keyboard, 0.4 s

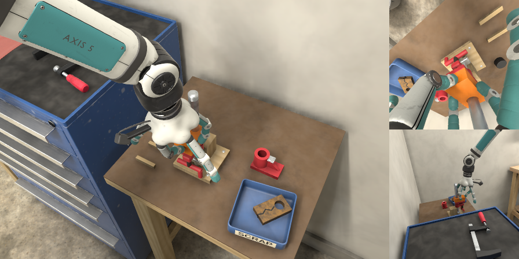R -57 573 438, 10 98 14, 50 -18 85, 48, tips 0 -4 144, 102 -33 137, 28 37 148, -28 36 149, -102 -33 137. Base. Camera 1504, -4 76 65, 100 5 0

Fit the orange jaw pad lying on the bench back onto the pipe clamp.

> z26 thumb 0 -12 7 middle 17 20 3 ring -17 20 3
